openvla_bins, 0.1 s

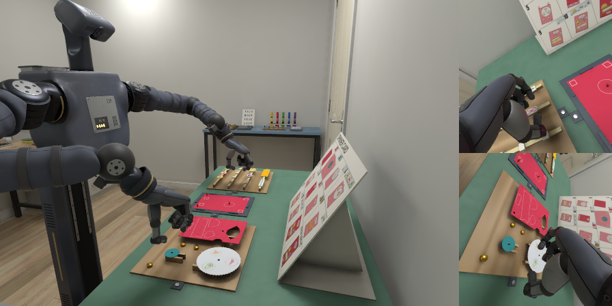R -122 194 609, 26 97 -1, 57 -14 81, 29, tips 16 17 107, 16 77 108, 6 44 75, -10 40 66, -21 39 60. L 38 75 1089, -2 100 8, -97 -4 25, 17, tips 17 -25 106, 17 -69 108, 6 -43 74, -10 -40 66, -21 -39 60. Camera 412, -2 -97 -24

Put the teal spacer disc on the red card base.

124 124 131 140 133 138 77 128 128 128 128 128 128 128 128 128 128 128 128 128 128 128 128 128 128 128 128 128 45 128 128 128 128 128 128 128 128 128 128 128 128 128 128 128
